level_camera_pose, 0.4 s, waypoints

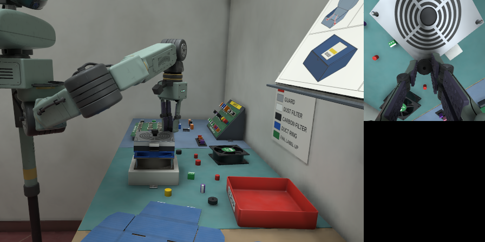R -28 212 914, 0 100 0, -79 0 61, 23. Base. Camera 366, 1 21 98, 100 -3 0
R493553478500600500421500561023 B500500500

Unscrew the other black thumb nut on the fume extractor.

R493553478500600500460500591038
